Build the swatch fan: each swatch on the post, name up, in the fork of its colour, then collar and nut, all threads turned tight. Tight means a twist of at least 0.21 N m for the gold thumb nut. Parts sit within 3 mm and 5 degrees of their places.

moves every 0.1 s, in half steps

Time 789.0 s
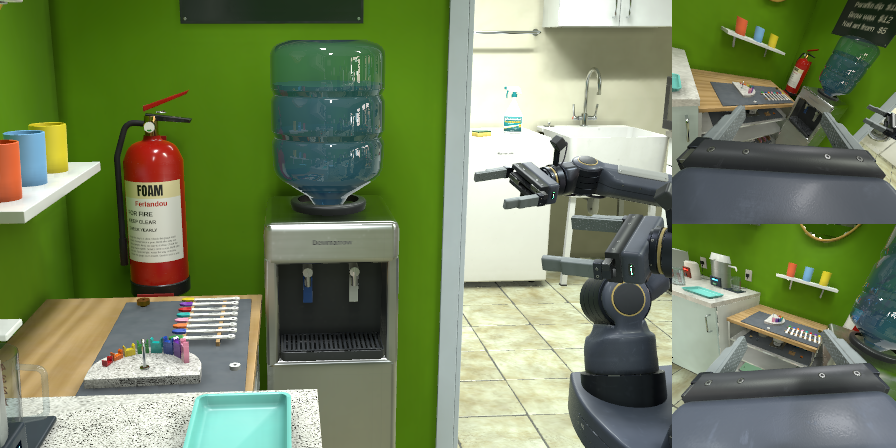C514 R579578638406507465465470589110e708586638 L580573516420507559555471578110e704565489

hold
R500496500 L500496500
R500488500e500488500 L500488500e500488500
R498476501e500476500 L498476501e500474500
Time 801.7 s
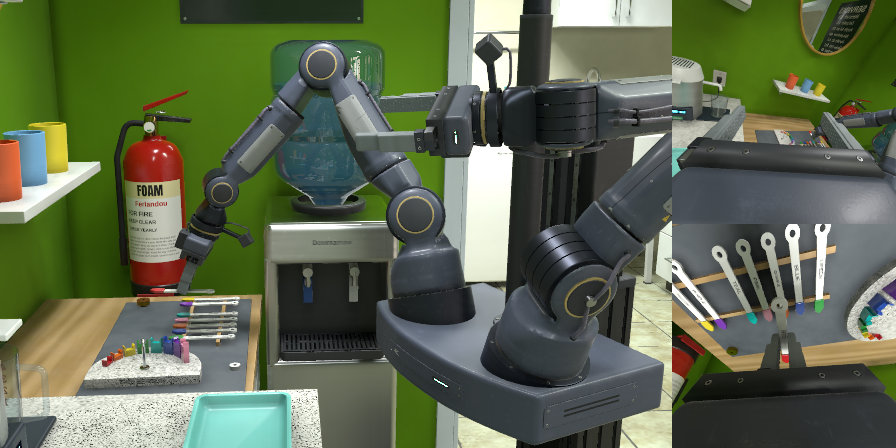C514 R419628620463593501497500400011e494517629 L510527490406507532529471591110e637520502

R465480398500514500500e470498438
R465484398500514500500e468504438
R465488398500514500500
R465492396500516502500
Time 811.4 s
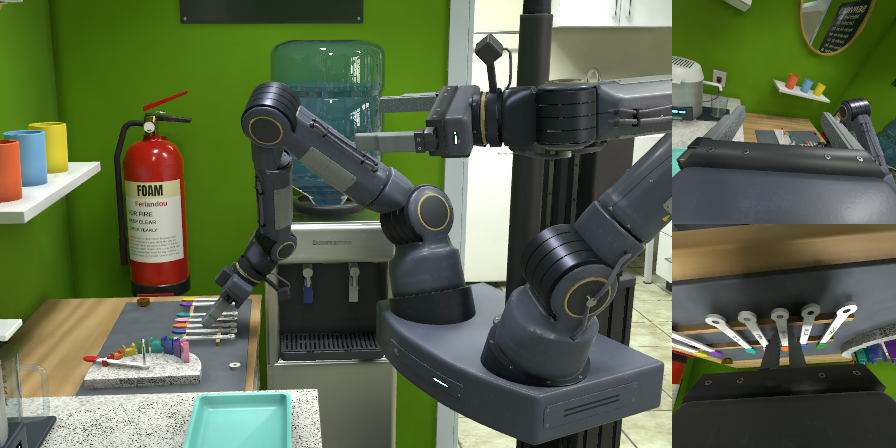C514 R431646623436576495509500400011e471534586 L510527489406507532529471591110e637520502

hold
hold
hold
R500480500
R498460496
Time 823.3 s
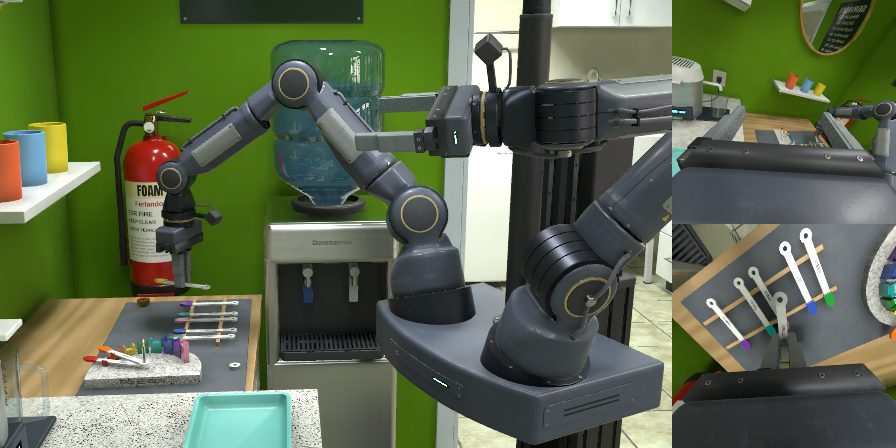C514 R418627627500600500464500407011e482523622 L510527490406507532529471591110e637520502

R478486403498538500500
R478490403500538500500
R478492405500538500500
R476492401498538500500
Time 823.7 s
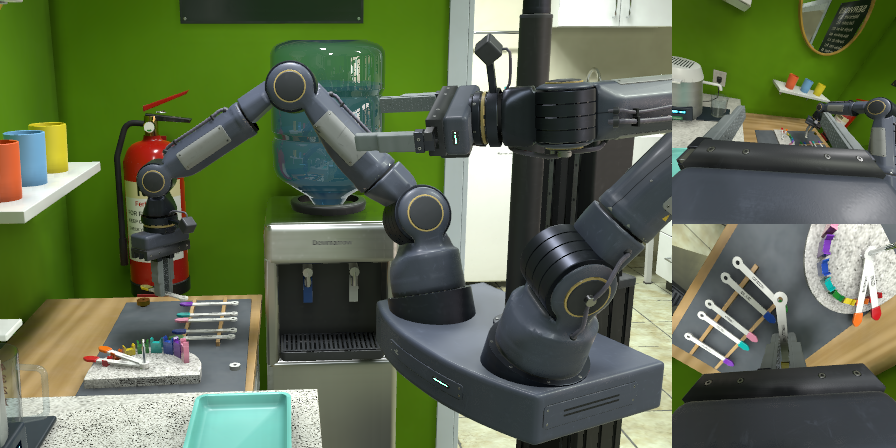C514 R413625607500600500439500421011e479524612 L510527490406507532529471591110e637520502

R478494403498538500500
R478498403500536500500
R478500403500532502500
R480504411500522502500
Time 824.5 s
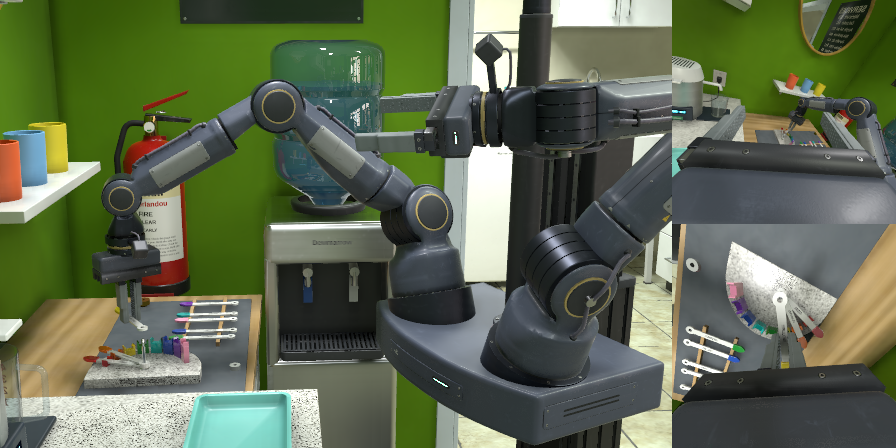C514 R405627576500600500419500441011e473531593 L510527489406507532529471591110e637520502

hold
hold
R502498502
hold
hold
R502498502
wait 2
R502508502
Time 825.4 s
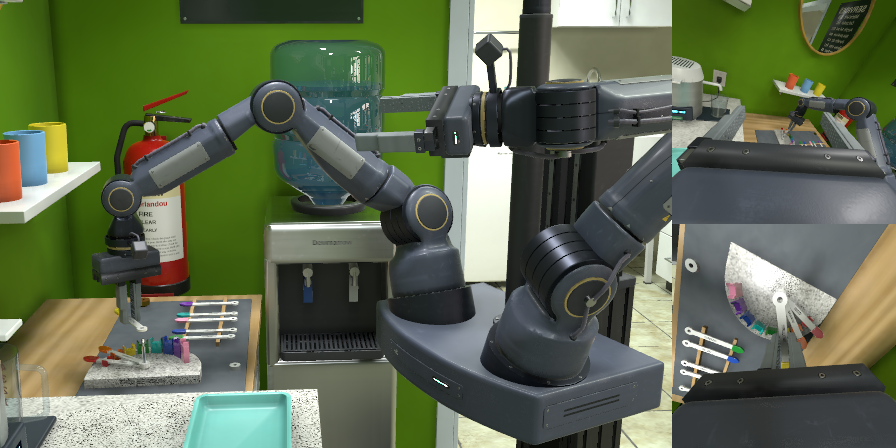C514 R405627577500600499420499441011e472531593 L510527489406507532529471591110e637520502

R502518502
R502520502
R500514500502500500500
R500508500
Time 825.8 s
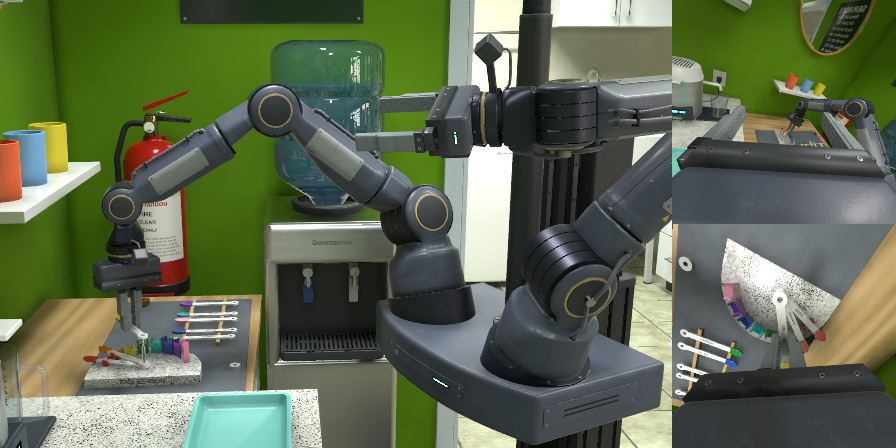C514 R405631577500600500420500441011e471533592 L510527489406507532529471591110e637520502

R502504500504500504500
R502500502511500509500
R502498500517500513500
R502502500515500511500
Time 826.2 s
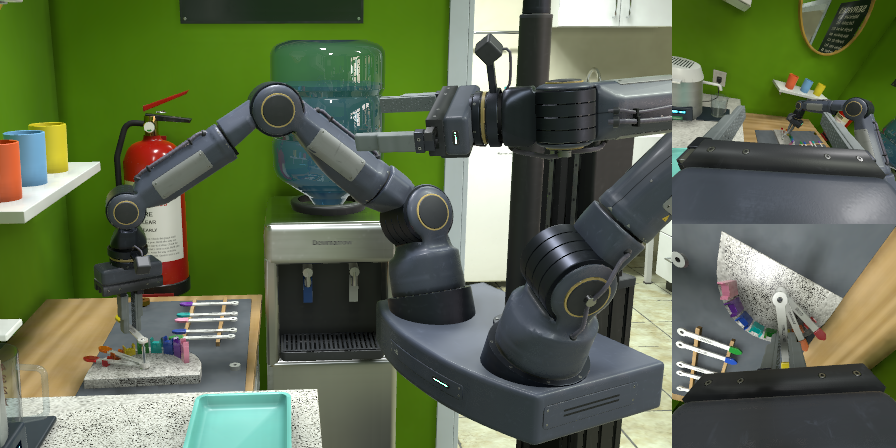C514 R405631577495600507420500441011e473531589 L510527490406507532529471591110e637520502

R500506500508500507500
R502506502
R504502502502500500500
R502500502
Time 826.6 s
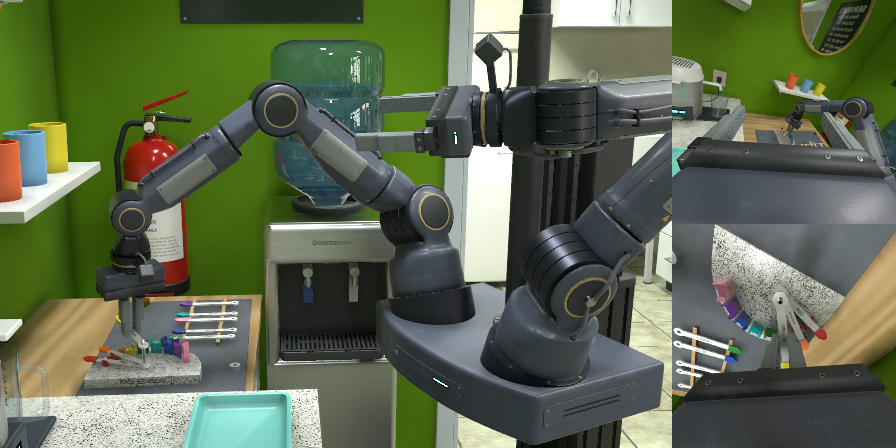C514 R405633577492599511420500441011e474531586 L510527489406507532529471591110e637520502

R500500500
R502502500
R504502502
R504502502
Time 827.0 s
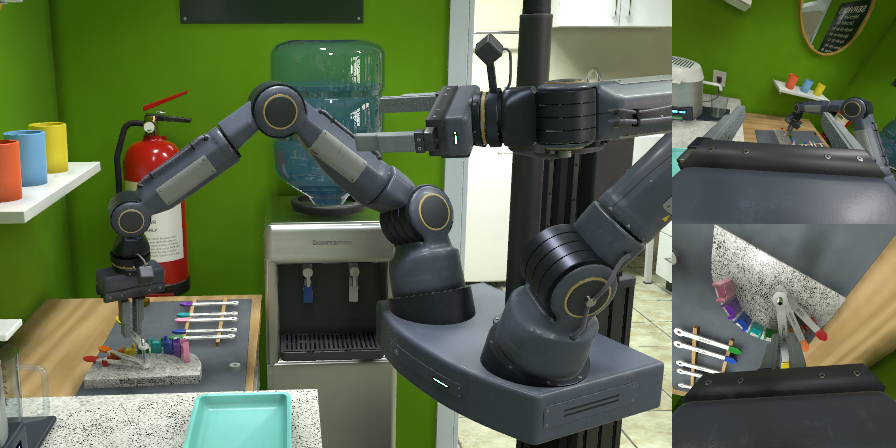C514 R405633577492599511420500441011e473532586 L510527489406507532529471591110e637520502

R500502502
R500502500
hold
hold
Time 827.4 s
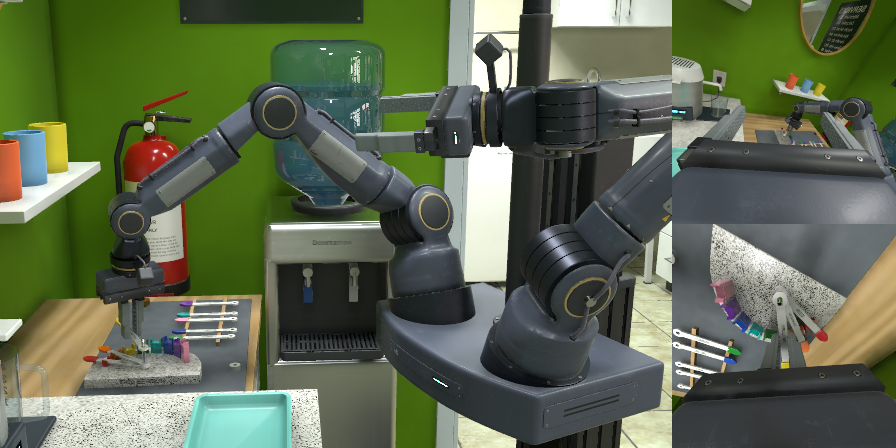C514 R405634577492599511420500441011e473532586 L510527489406507532529471591110e637520502

hold
R502512502494500496500
R502526502490500495500
R500536502488500493500
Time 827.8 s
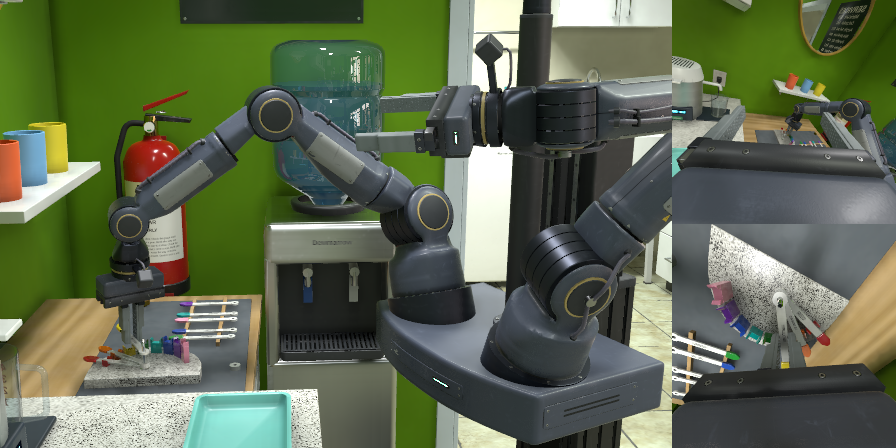C514 R405637577495600507419500441011e472534588 L510527489406507532529471591110e637520502

R500534502487500491500
R502522502490500493500
R502510500494500494510
R502504502496500498505
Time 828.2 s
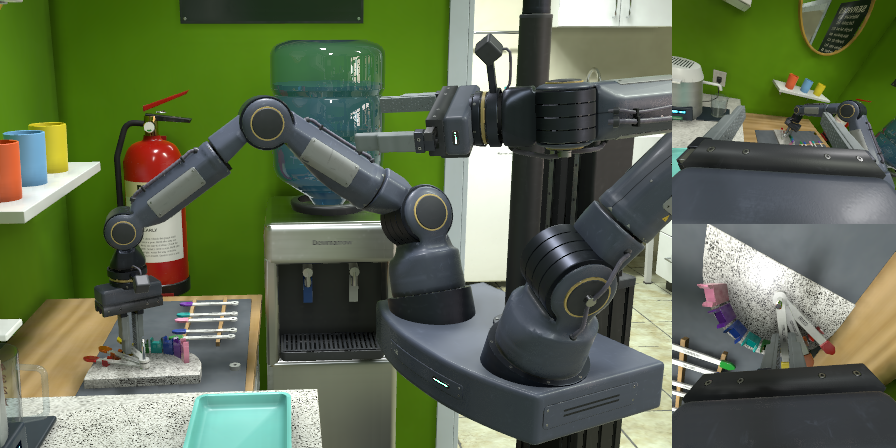C514 R405642577500600501419500441011e468538591 L510527489406507532529471591110e637520502

hold
hold
R500498500
hold
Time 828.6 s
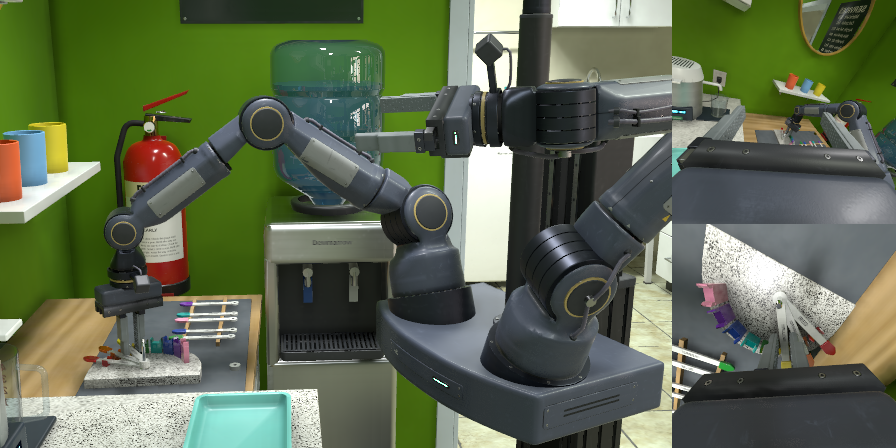C514 R405642577500600500419500441016e468538591 L510527489406507532529471591110e637520502

hold
hold
R502480500
R504460502500498500506
R513436513502496502500
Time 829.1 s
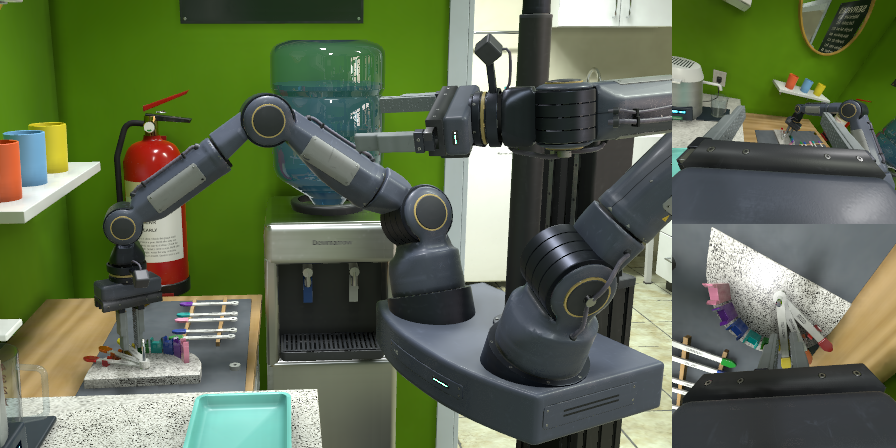C514 R405640577500600500420500441016e469536592 L510527489406507532529471591110e637520502

R524426525504492504500
R530442532510484507500
R532468536515474511500
R530486536515468513500
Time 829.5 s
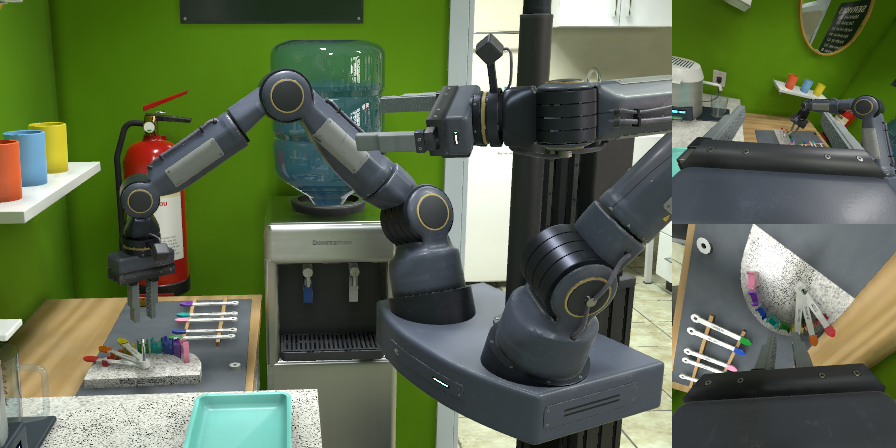C514 R411627583494600506427500432022e477525595 L510527490406507532529471591110e637520502

R528490536515468515500
R528494532515468517500
R528496530513468517500
R528498532511468519500
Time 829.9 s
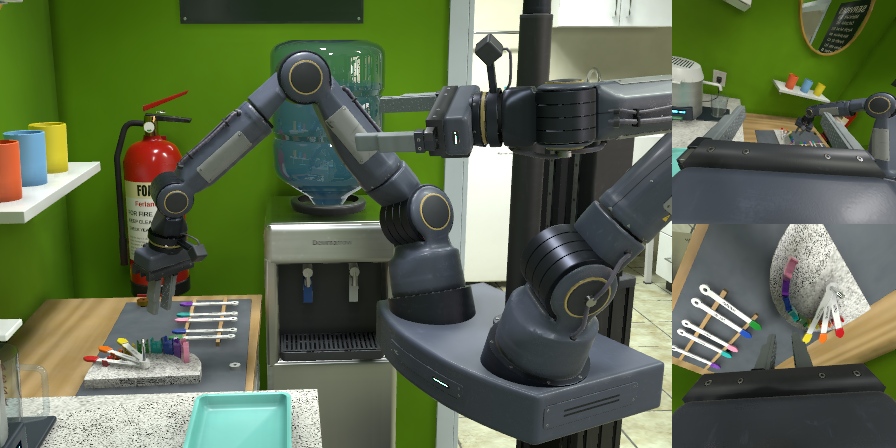C514 R416626589480597513445500416022e485518597 L510527489406507532529471591110e637520502

R528500534511468519500
R526502530509470519500
R526504530509470519500
R526506530507468522500
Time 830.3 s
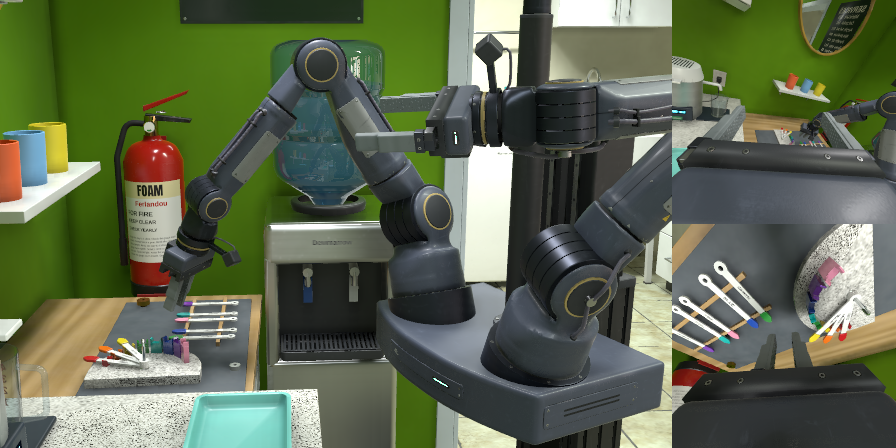C514 R422627596463592513466500406022e492513598 L510527489406507532529471591110e637520502

R526508528507468522500
R526512524505470522500
R525514522503468520500
R525518522501468522500
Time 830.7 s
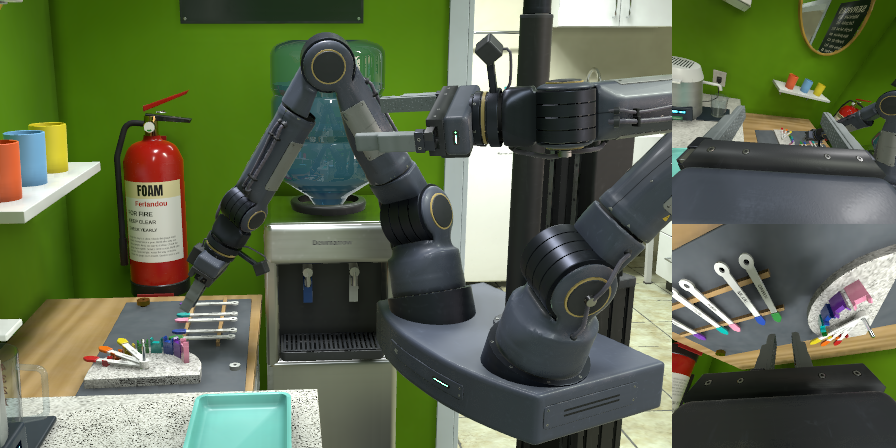C514 R427629601447585506489500401022e496512588 L510527489406507532529471591110e637520502

R521520523499470522500
R519530521501476518500
R519542521501482514500e441564454
R515540513e448558467
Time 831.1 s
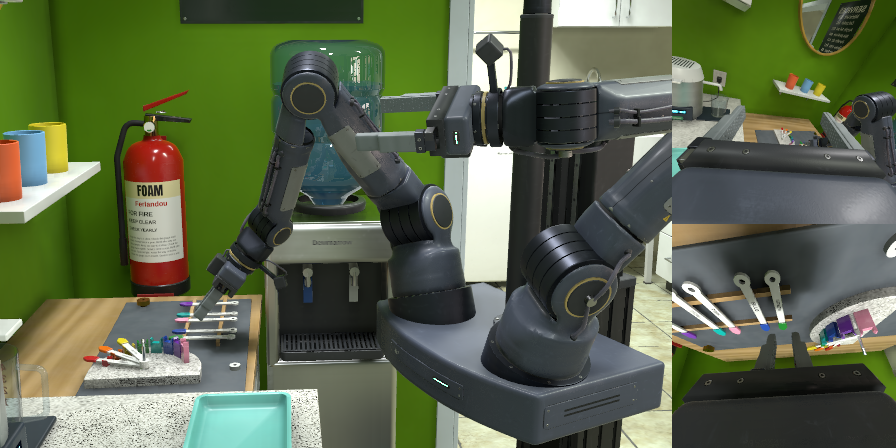C514 R431636606437577496507500400022e487523574 L510527489406507532529471591110e637520502

R506528506e467538484
R502514502e484518495
R502506502e494508500
Re500502502
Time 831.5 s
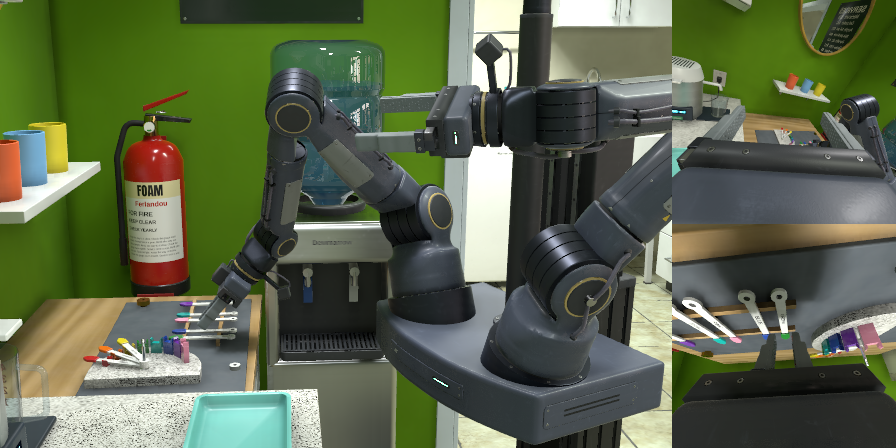C514 R432640607436577495508500400022e482528572 L510527489406507532529471591110e637520502

hold
R500500500
R500512500
R500526500498498500500
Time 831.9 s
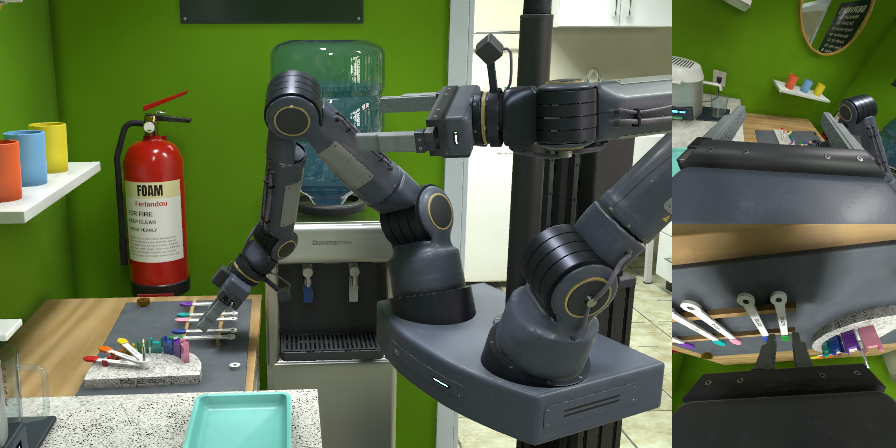C514 R432642606436577495508500400022e482529572 L510527489406507532529471591110e637520502

R502528500
R502522502500500500500
R502514500
hold
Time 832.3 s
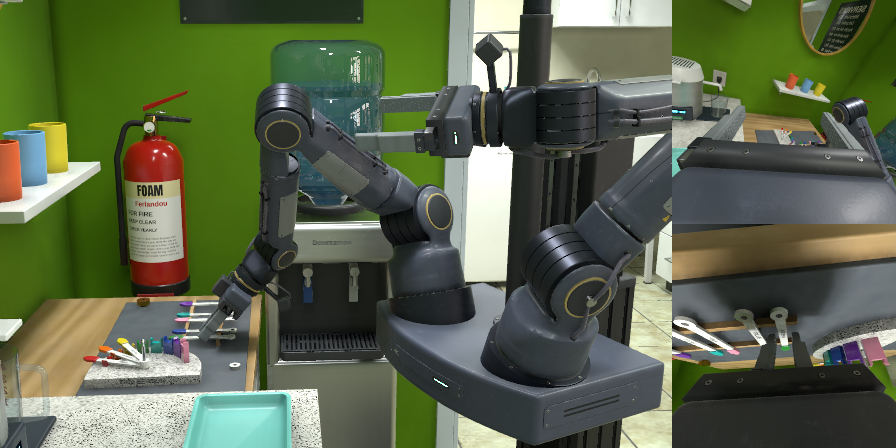C514 R432646606436577494509500400022e478534571 L510527489406507532529471591110e637520502

hold
hold
R500498502500500500478
hold
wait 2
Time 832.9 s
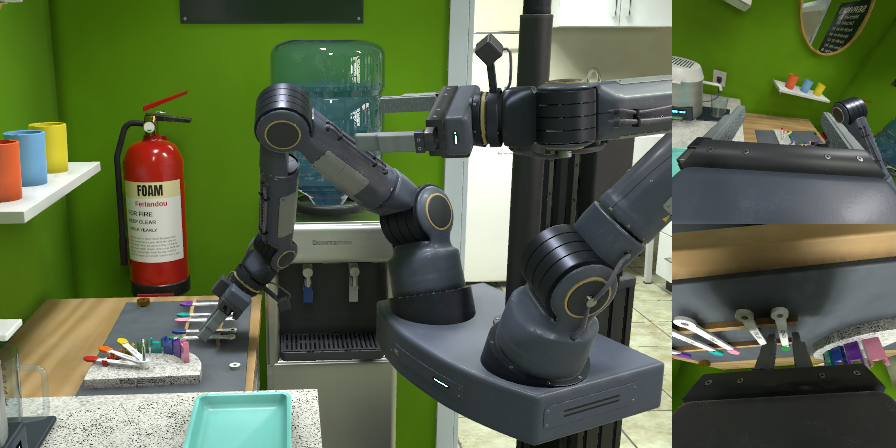C514 R432646606436577494509500400022e478534571 L510527489406507532529471591110e637520502

hold
hold
hold
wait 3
R502482500e512486499
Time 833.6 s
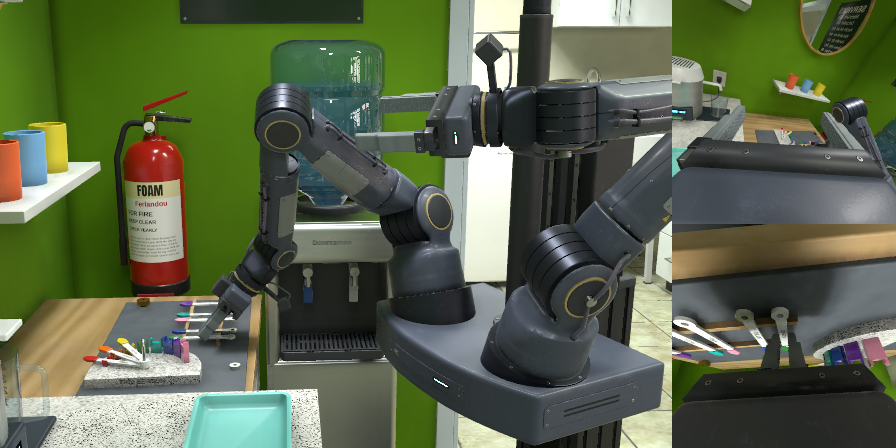C514 R432646606436577494509500400011e478534571 L510527489406507532529471591110e637520502

R502464500500502500500e528466504
R496446494500512500500e552446503
R489440491500522500500
R487450489500530500500
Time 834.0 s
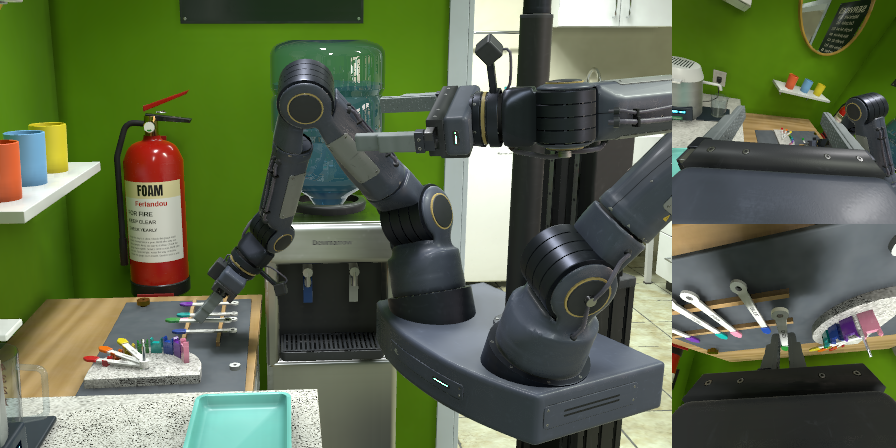C514 R430635605436577501498500400011e487524571 L510527489406507532529471591110e637520502

R487464489500536500500
R485472485500538502500
R485476485500538502500
R483478485500536500500
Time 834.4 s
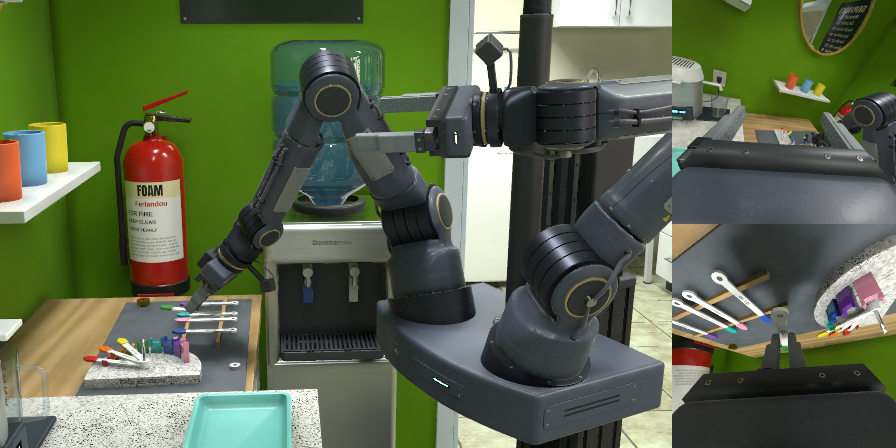C514 R427630602438577518471500404011e497520564 L510527489406507532529471591110e637520502

R483480483500536500500
R485482481500536500500
R485484481500538500500
R483486481500538500500
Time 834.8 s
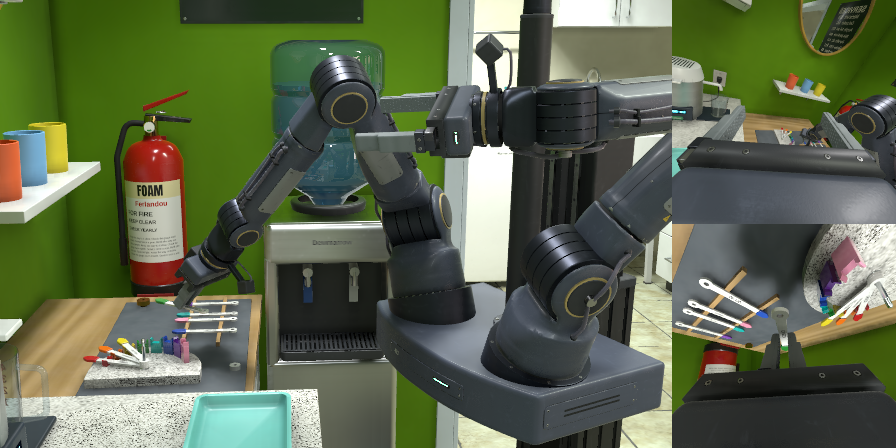C514 R424626598444577532450500414011e502522557 L510527489406507532529471591110e637520502

R483488479500536500500
R483488479500536500500
R483490479500536500500
R483492479500536500500e490530477
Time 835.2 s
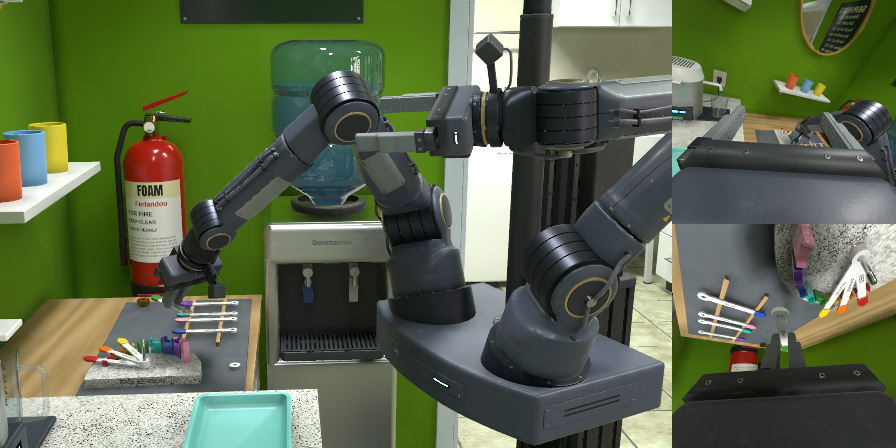C514 R420624593456577547426500432011e503528550 L510527489406507532529471591110e637520502

R484494477500536500500e485530481
R484494477500538500500
R484494477500538500500
R482496477500536500500
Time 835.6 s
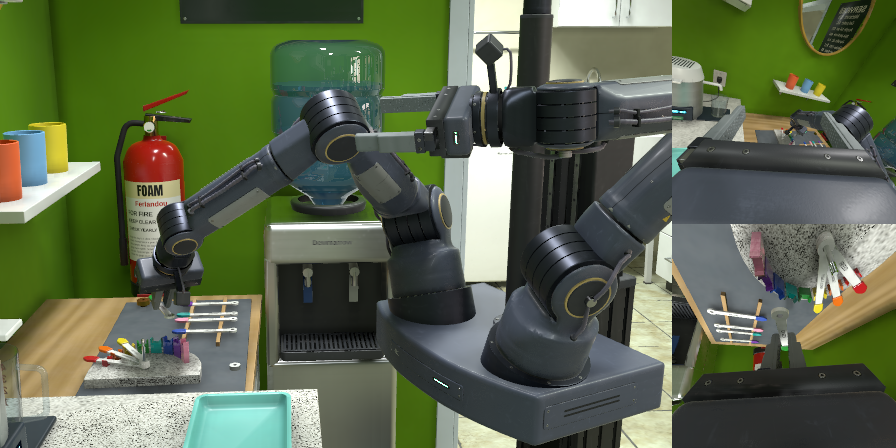C514 R417623588469577556412500452011e499535545 L510527489406507532529471591110e637520502

R480498473500534500500
R476502467500528500500
R474506464500520500500
R478510471500512500500
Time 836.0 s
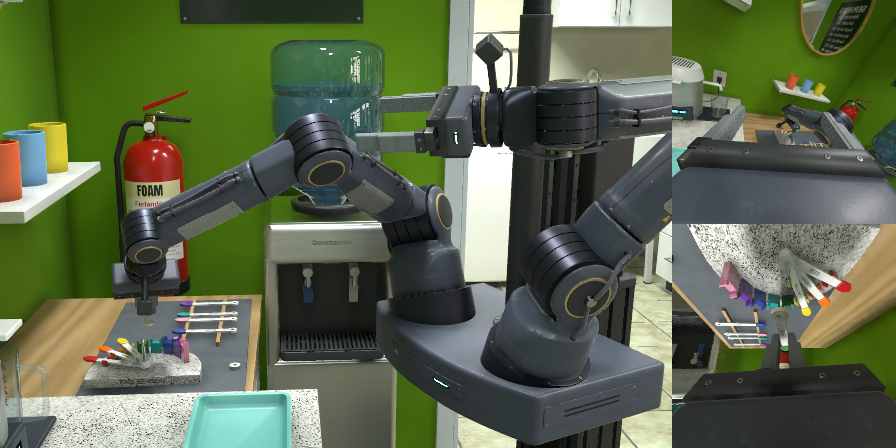C514 R411624580482576562404500472011e493544543 L510527489406507532529471591110e637520502

R487514483
R494508492
hold
R500498502
hold
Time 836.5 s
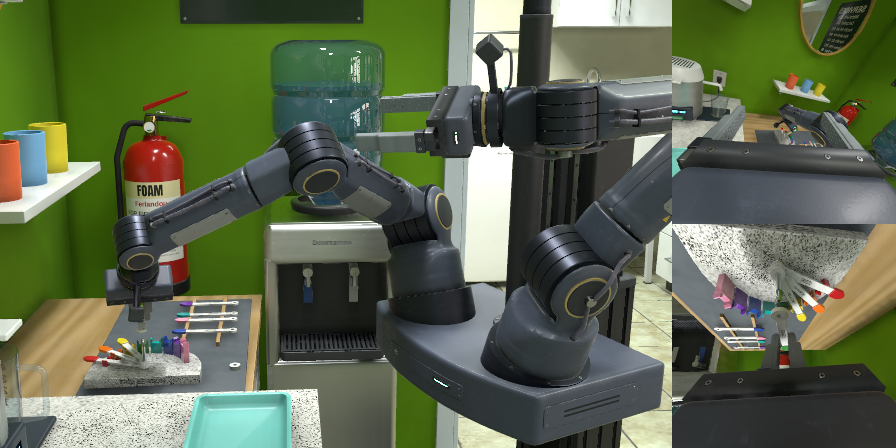C514 R410625579483577562404500473011e491547543 L510527489406507532529471591110e637520502

hold
hold
R502508502
R502518502
R500518502
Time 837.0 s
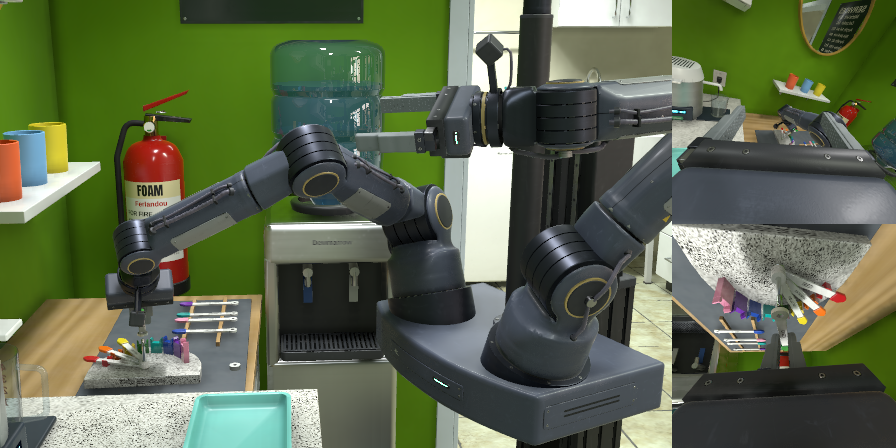C514 R410628579483576562404500473011e490548543 L510527489406507532529471591110e637520502

R500514502
R500510502
R502506502504500502500
R502502500512500503500
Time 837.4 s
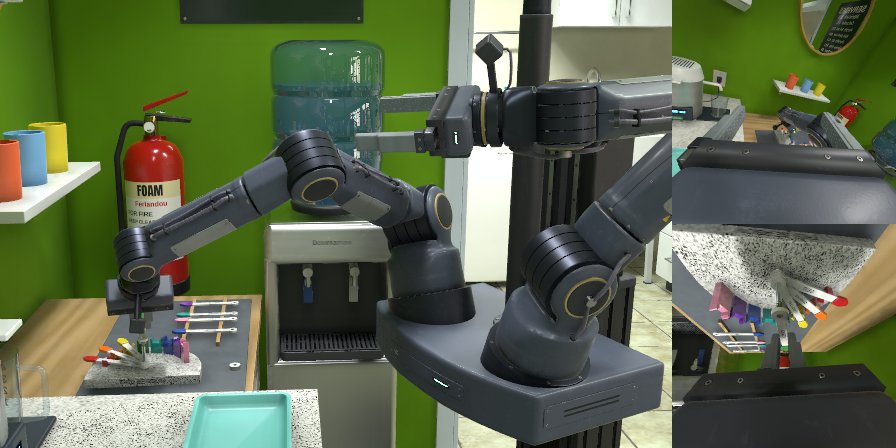C514 R410630579482575564404500473011e490550542 L510527489406507532529471591110e637520502

R502500498520500507500
R500502500518500505500
R500506500510500503500
R502504502504500502500
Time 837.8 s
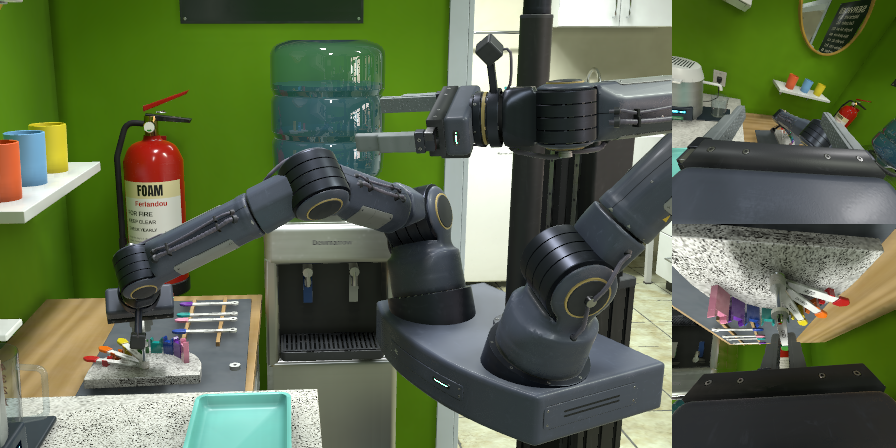C514 R410631579480567571404500473011e491556538 L510527489406507532529471591110e637520502

R504502502
R502500502
R498500500
R500502502
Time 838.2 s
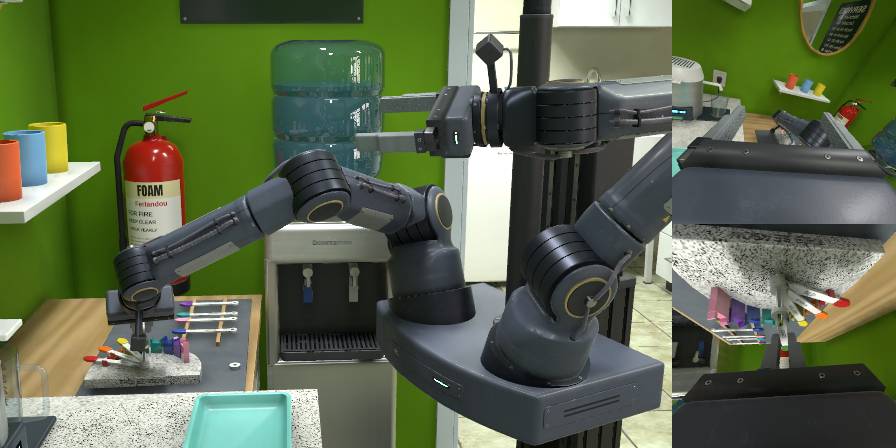C514 R410631579480567571404500473011e492557537 L510527489406507532529471591110e637520502

R504502502
R504504502
R500504502
hold
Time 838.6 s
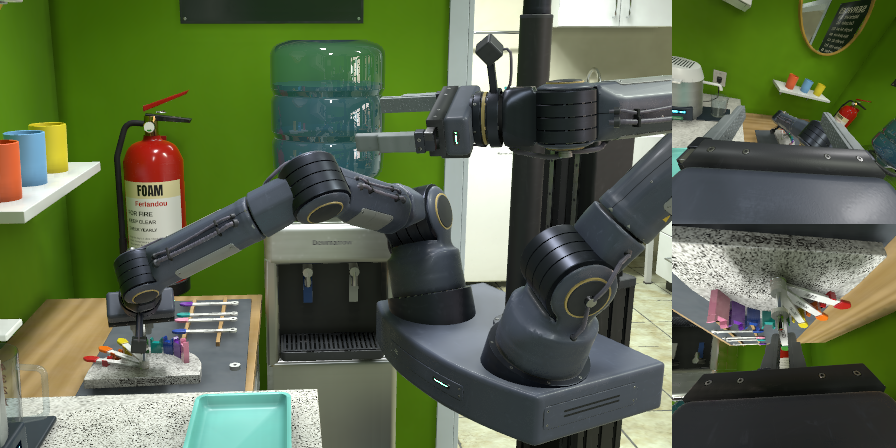C514 R410632579480567571404500473011e492557537 L510527489406507532529471591110e637520502

hold
hold
R500510502494500498500
R500524502488500497500
R500530504484500495500
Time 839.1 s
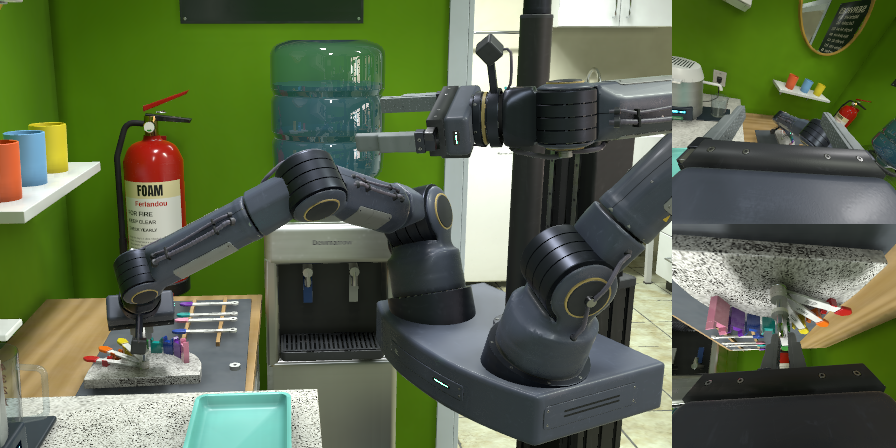C514 R410635579481571568404500473011e490557538 L510527489406507532529471591110e637520502

R500528504484500497500
R500520502488500497500
R502512502492500499510
R502504502496500498505
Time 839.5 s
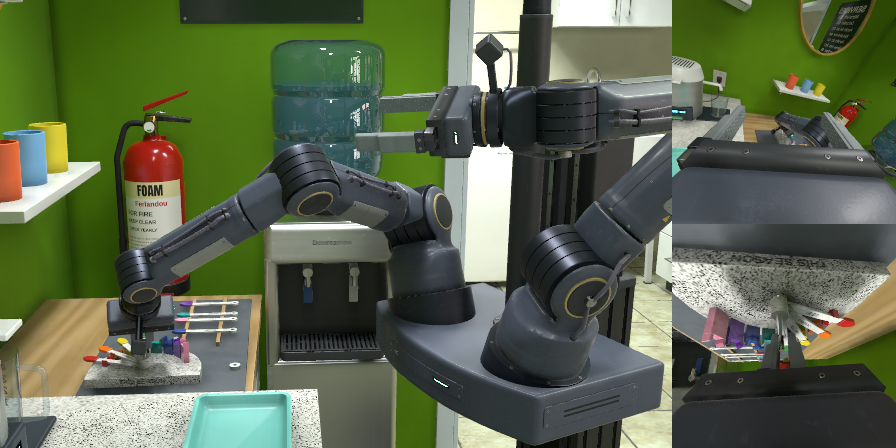C514 R410639579482576562404500473011e488555541 L510527489406507532529471591110e637520502

R502500502498500500500
hold
hold
hold
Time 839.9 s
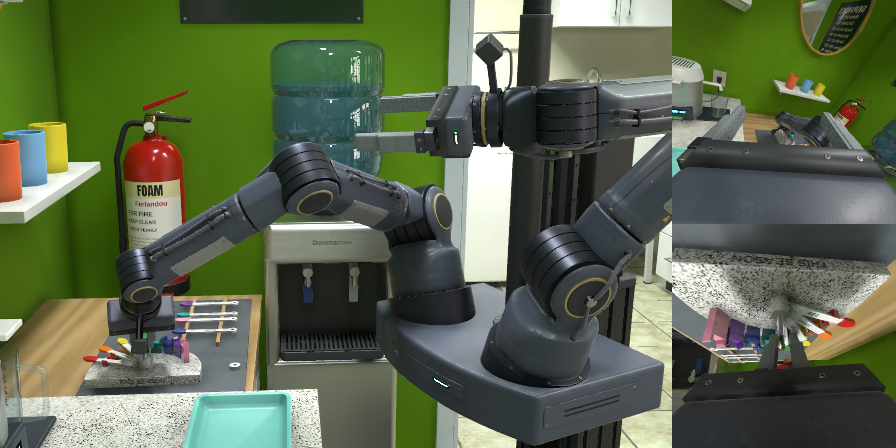C514 R410639579482577562404500473016e488555541 L510527489406507532529471591110e637520502

hold
hold
R500482502
R502462506500500500506
R508440524500496500500
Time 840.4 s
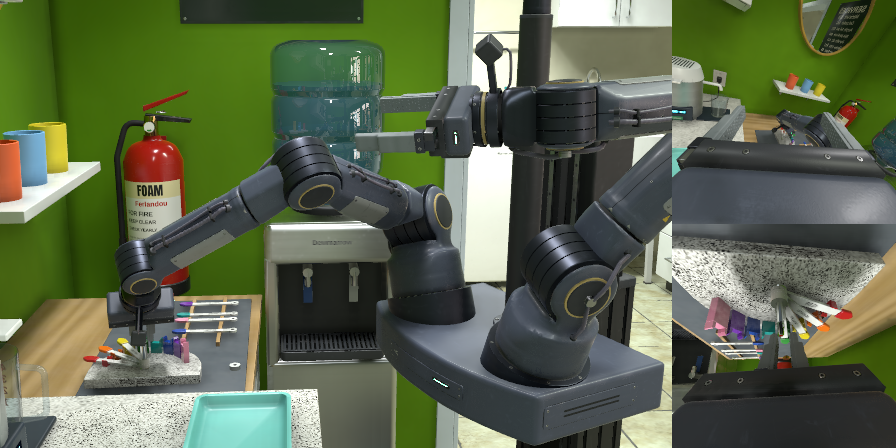C514 R410634580482577562404500472016e488552542 L510528489406507532529471591110e637520502

R515432545498490500500
R518450559498480500500
R518472565500468500500
R518488561500462498500
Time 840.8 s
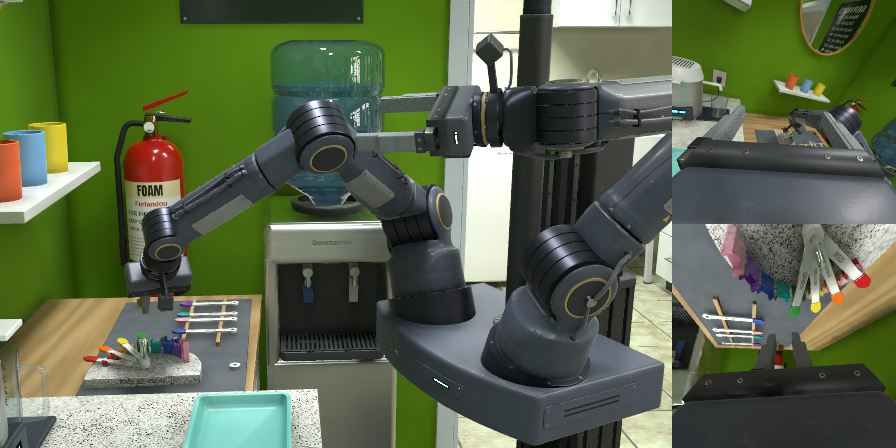C514 R413626592472577557410500456022e494539546 L510527489406507532529471591110e637520502

R516492555498460498500
R515494553498460500500
R516496555500460500500
R518498555500460498500
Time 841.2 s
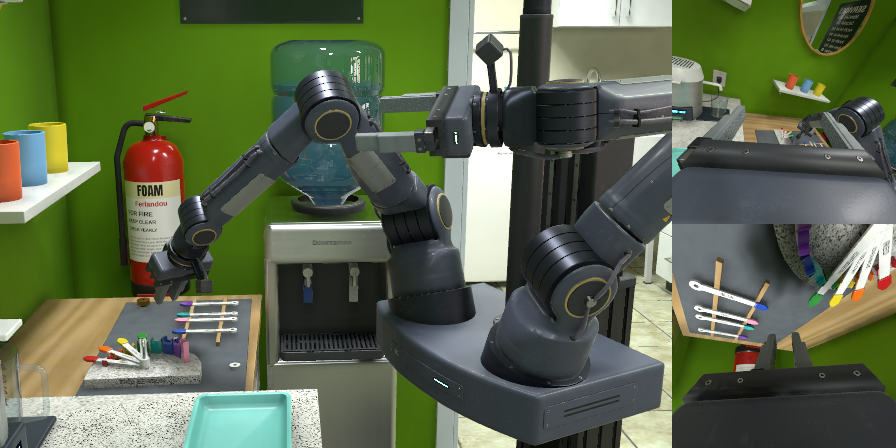C514 R416625603457578546427500432022e496528555 L510527489406507532529471591110e637520502

R517500553498462498500
R517502553498462498500
R517504553500460500500
R517504551500460500500
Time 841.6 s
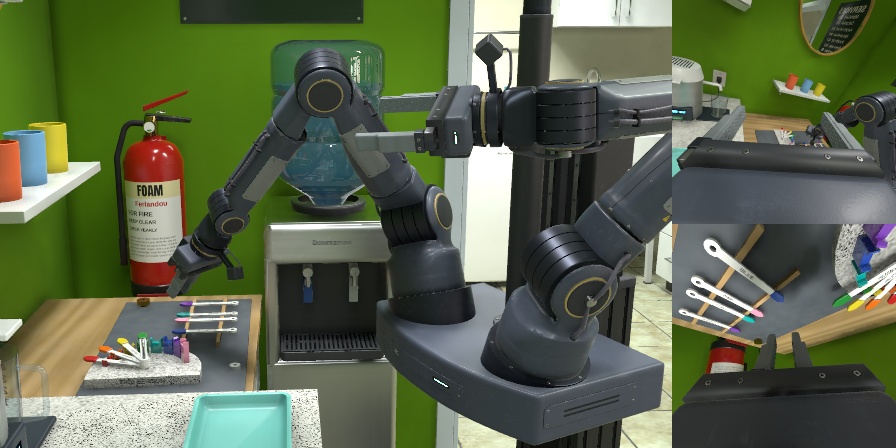C514 R420626613447579532449500414022e494519570 L510527489406507532529471591110e637520502

R519506551498462498500
R519508553498462498500
R519510553500460498500
R519512549500460498500
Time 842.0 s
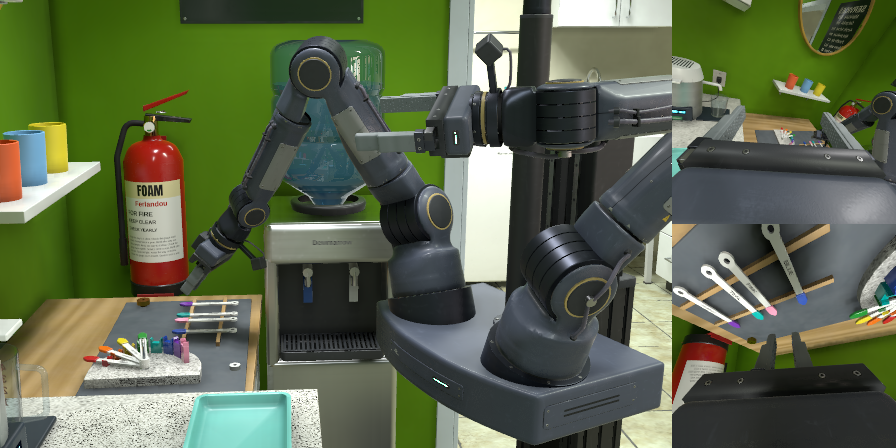C514 R423628624441580515476501403022e492514592 L510527489406507532529471591110e637520502

R519514549498460498500
R519518549498462500500e501504610
R519522551500464500500e493514583
R521536549500470498500
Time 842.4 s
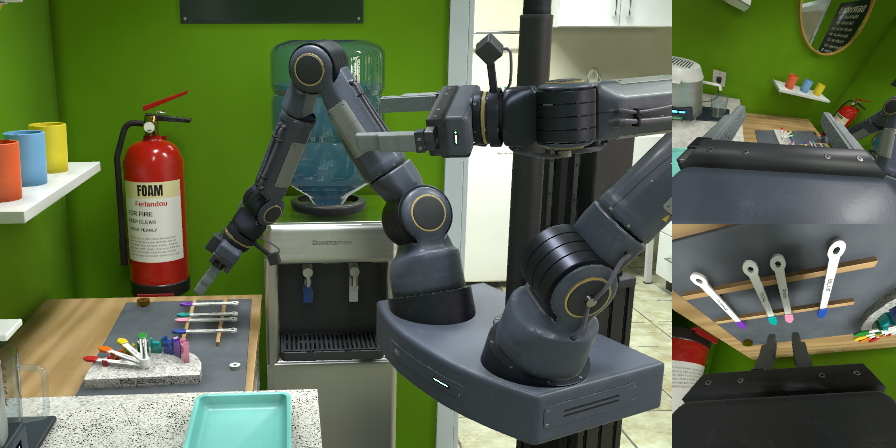C514 R427632634440580499503500400022e491514614 L510527490406507532529471591110e637520502

R519546547500480498500
R514544529
R507530514
R502514504
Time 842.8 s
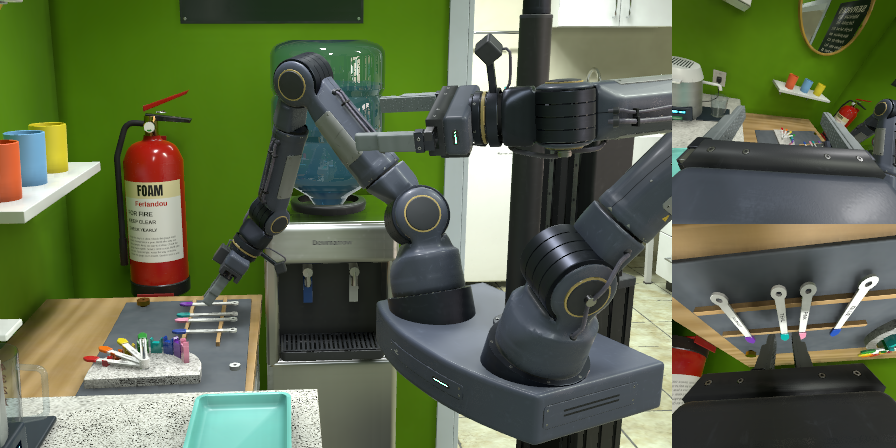C514 R429640639441580495509500400022e484521619 L510527490406507532529471591110e637520502

R502504502
hold
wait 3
R502498498
hold
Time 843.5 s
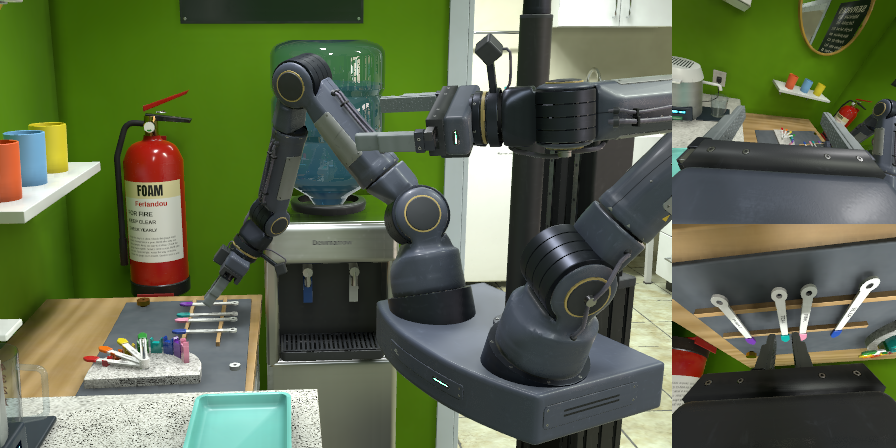C514 R429640639441580495509500400022e483521618 L510527490406507532529471591110e637520502

hold
hold
R500514500
R500528500
R500530500
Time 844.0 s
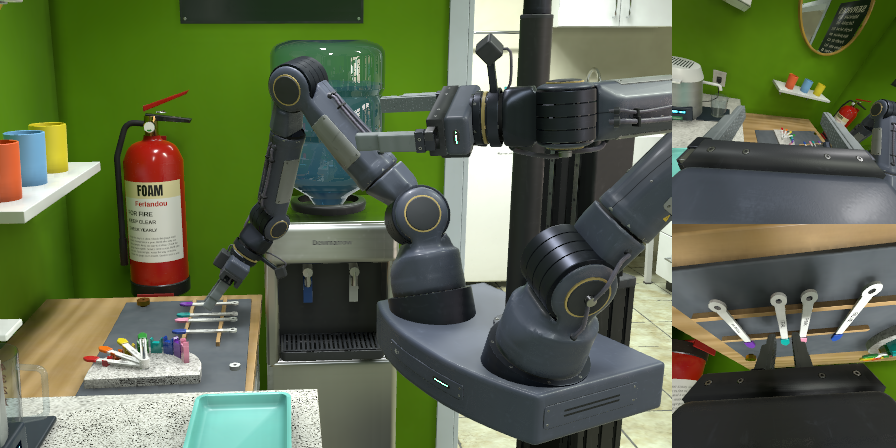C514 R429643639441580495509500400022e481524618 L510527490406507532529471591110e637520502

R502522502
R502512500
R502506500
hold
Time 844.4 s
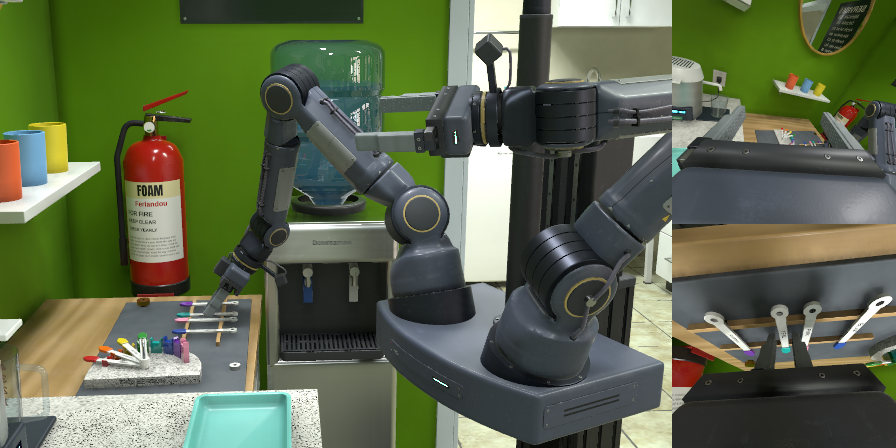C514 R429646639441580495509500400022e478526617 L510527490406507532529471591110e637520502

hold
R502498500500500500478
hold
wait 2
R500498500
